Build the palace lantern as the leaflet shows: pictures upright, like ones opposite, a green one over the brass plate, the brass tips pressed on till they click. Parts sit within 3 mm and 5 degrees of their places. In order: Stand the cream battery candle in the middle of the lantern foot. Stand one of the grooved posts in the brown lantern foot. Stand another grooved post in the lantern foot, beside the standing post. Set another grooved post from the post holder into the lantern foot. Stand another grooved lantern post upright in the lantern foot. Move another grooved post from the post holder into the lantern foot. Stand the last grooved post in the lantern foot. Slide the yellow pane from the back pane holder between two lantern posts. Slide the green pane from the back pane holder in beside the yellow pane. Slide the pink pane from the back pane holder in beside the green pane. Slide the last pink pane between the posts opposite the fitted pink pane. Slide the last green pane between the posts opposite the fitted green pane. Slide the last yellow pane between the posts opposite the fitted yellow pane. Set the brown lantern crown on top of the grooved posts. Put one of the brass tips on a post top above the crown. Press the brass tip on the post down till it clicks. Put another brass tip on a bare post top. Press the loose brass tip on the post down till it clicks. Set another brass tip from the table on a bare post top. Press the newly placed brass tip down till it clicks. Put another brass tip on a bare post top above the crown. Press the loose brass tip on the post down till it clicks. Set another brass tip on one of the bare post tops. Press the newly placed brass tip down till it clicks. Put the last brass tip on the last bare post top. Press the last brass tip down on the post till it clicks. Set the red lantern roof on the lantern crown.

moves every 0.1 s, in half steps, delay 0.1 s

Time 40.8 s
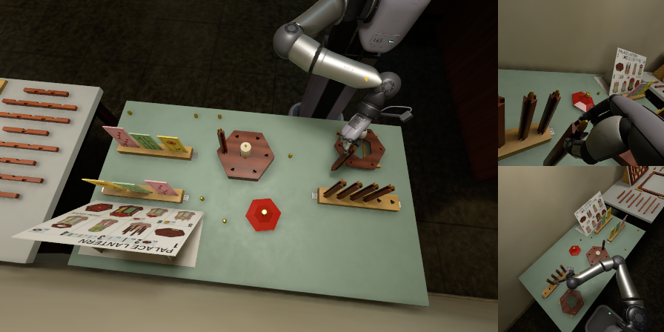C569 R578661330518592466413500451009t513524604i513554605m506538553r492535547e529621399

R368492558501528502500
R367492559503528501500
R368494558503528501500
R367494559500528500500
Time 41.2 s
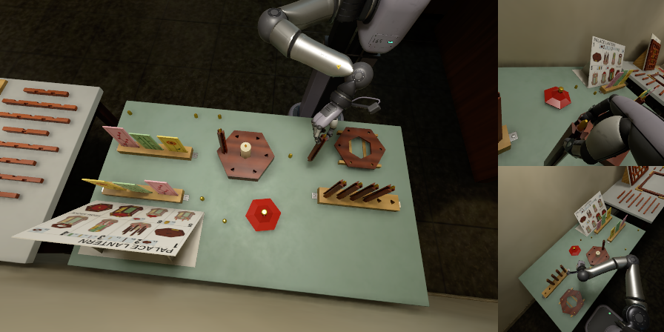C569 R556660338513593465406500465009t513524604i513554605m506538553r492535547e519621415

R368494558500526500500
R368494558500528500500
R368494558500528500500
R368494558500528500500
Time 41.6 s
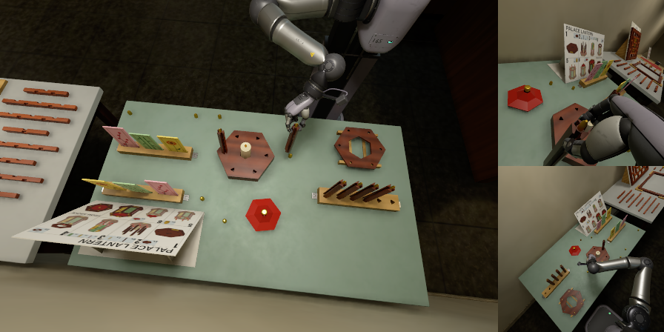C569 R535659347508593463402500479009t513524604i513554605m506538553r492535547e514621432

R366492557500526500500t502511497i501490497r500501500
R366492557501526502500
R366494557501528502500
R368494558501528502500
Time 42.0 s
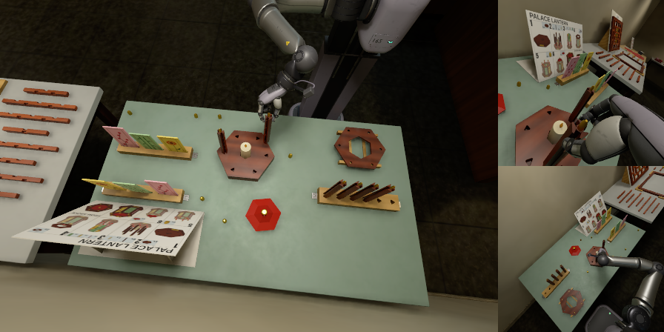C569 R514658356503593462400500493009t514524604i513554605m506538553r492536547e513622446

R373496554500526500500
R385500550500524500500
R417514537500518500500
R450528522499514503500
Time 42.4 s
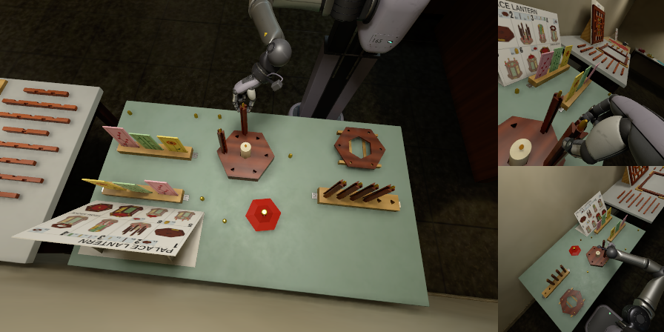C569 R495658364498593462400501506009t514524604i513554605m506538553r492536547e514623455

R478530510
R492524503
R498516501500502500500
R503512501
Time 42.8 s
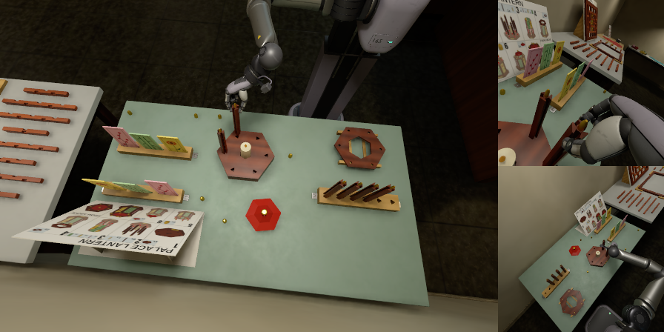C569 R492663365496592462400500510009t514524604i513554605m506538553r492536547e514623456

hold
hold
hold
R502498499
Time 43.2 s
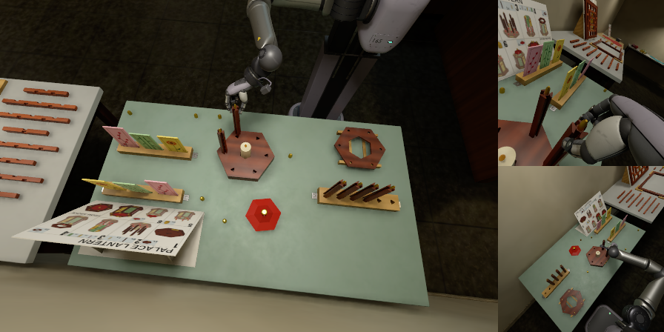C569 R492664365496593462401500510009t514524604i513554605m506538553r492536547e514624456

hold
hold
hold
hold
hold
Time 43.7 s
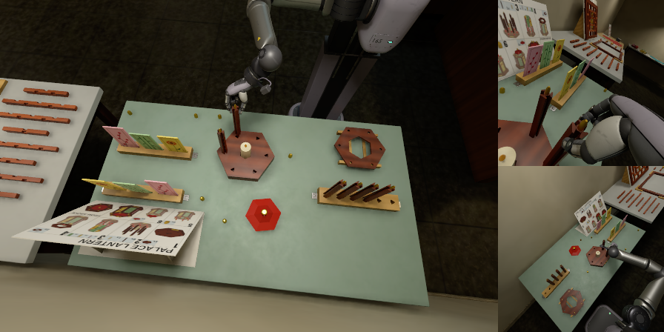C569 R492664365496593462401500510009t514524604i513554605m506538553r492536547e514624456

R502498499
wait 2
R502500499
R502504499501498502500
R502506499500496504500
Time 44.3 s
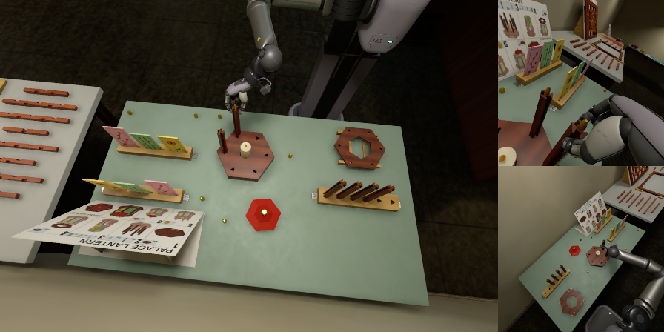C569 R492664365496593462400500510009t514524604i513554605m506538553r492536547e514623455

R502508499
R502510499500496504500
R502510499
R502512499
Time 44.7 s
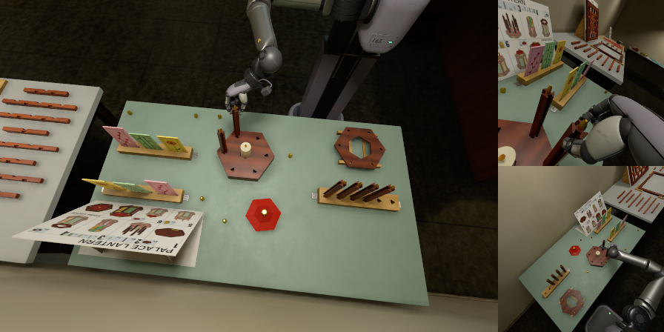C569 R492665365495593462400498508009t514524604i513554605m506538553r492536547e514624456

R502514499
R501514497
R501514497
R502514496
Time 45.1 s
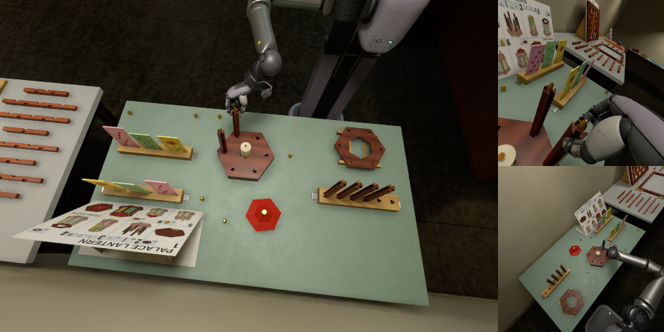C569 R491668365495593463400498508009t514524604i513554605m506538553r492536547e514624455

R503514498503500501500
R503514498
R502514499
R501512497
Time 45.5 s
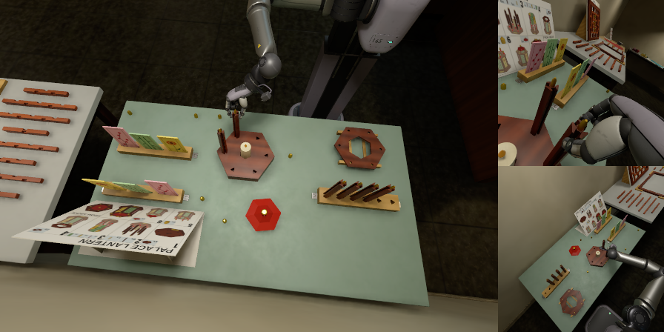C569 R492670364495593464400497508009t514524604i513554605m506538553r492536547e514624454

R502508499
hold
Rt500510497i501489497
R502502499
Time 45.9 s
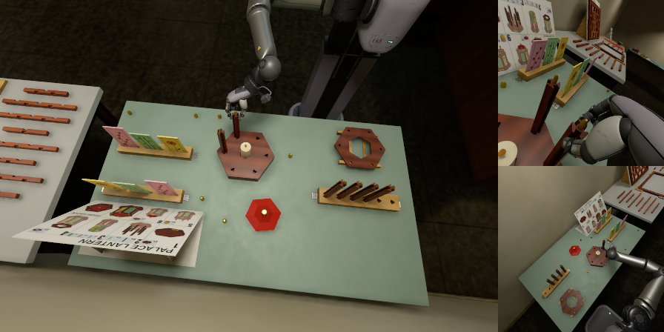C569 R492671364495593464400497508009t514524604i513554605m506538553r492536547e513624454

hold
R502498499
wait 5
Rt500507498i501492498
R502498499t500502500i500498500
R502496499t500499500i500501500
R502492499t500498500i500502500
R503476501t500497500i500503500
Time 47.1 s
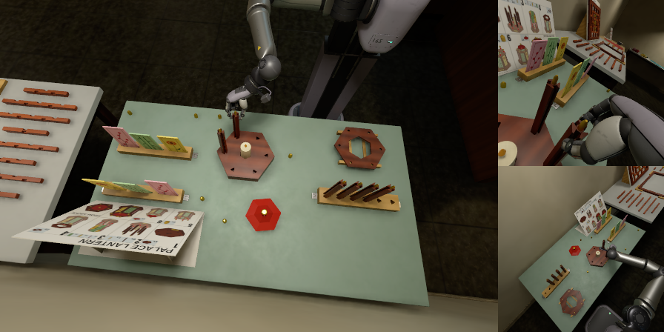C569 R491671364495593464400497508013t514522604i513556605m506538553r492536547e513624454

R503456501t500496500i500505500
R504436500500496500500t500491500i500510500m500499504r500499504
R510424496500490500500t499492500m500498506r500498505
R534436483500478500500m500499507r500498506
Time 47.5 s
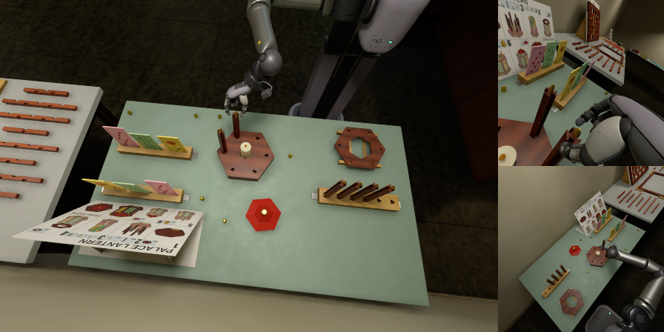C569 R492661364496593463400497505024t513514604i512566605m506536557r492535551e514624455

R564452466500466500500m500500505r500499504
R590474452500456500500m500501504r500500503
R604488443500450500500t500499500r500500502
R609498440500448500500
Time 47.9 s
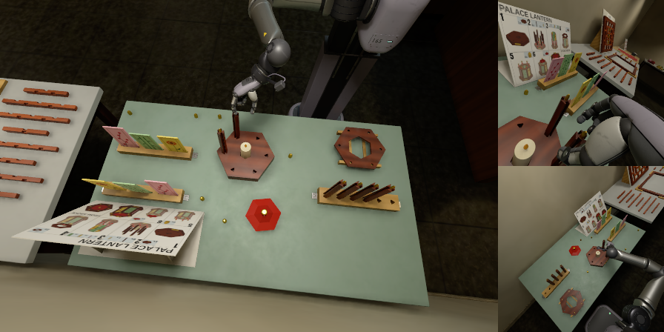C569 R503657358503593463401497486027t513513604i512567605m506537562r492534555e513623453

R612500441499446498500
R613500440499446498500
R613500440499446498500
R613500440500448500500
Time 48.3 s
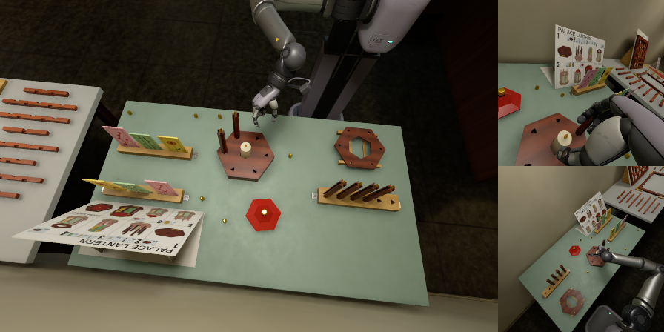C569 R523657347515593466411498455027t513512604i512567605m506537562r492534555e513622446

R613500440502448499500
R613500440502448499500
R613500440499446498500
R613500440499446498500
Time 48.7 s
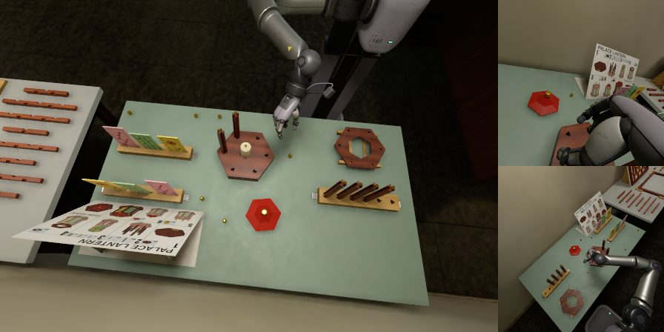C569 R538658339523593472425498434027t513512604i512567605m506537562r492534555e513620436

R613500440499446498500
R613500440500448500500e518496420
R613500440500448500500
R613502440500448500500
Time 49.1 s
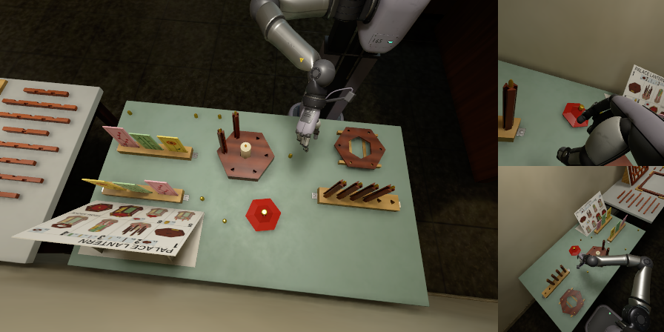C569 R556658330530593480447499415027t513512604i512567605m506537562r492534555e516619424

R613500440499448498500
R613500440499448498500
R613500440499448498500
R615500439500448500500e551502413
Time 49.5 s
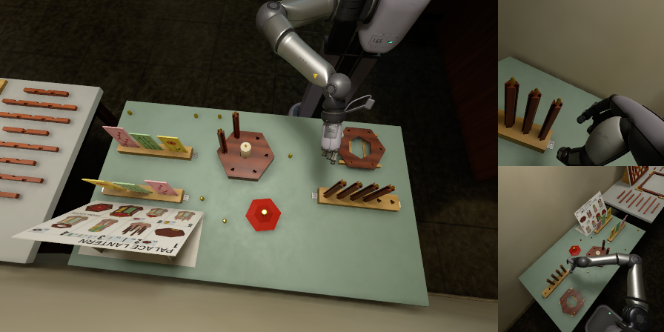C569 R574658321535593489473499404027t513512604i512567605m506537562r492534555e521618410

R615500439500448500500
R615500439500448500500
R615500439499446498500
R616500440499446498500
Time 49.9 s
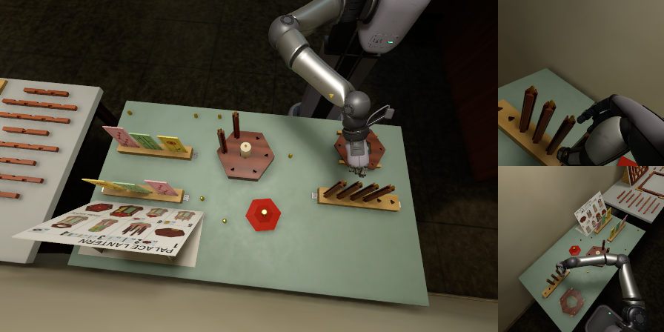C569 R591659311537593500501500400027t513512604i512567605m506537562r492534555e531618396

R616500440499448498500e596520415
R610500442500450500500e606524421
R603506446500452500500
R578516462500462500500
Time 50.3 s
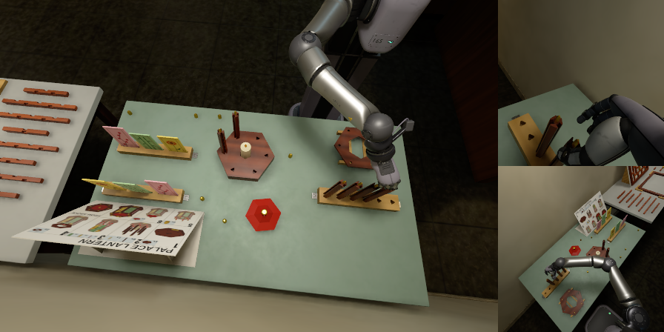C569 R610659301535593512532501405027t513512604i512567605m506537562r492534555e547621383

R550526478499472498500
R523522492
hold
R503504501498498501500
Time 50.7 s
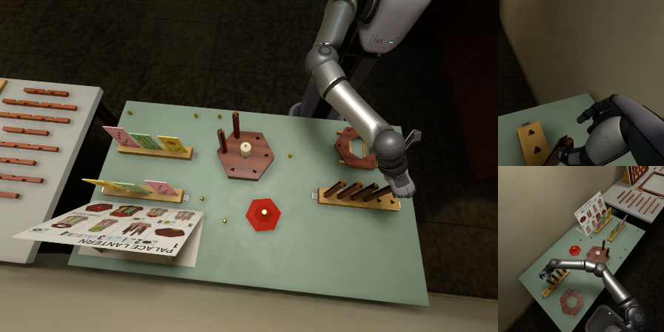C569 R615663299535592515540500408027t513512604i512567605m506537562r492534555e555624379

hold
R501500502
hold
R501500502t500504500i500496500
R500510504t500505500i500495500
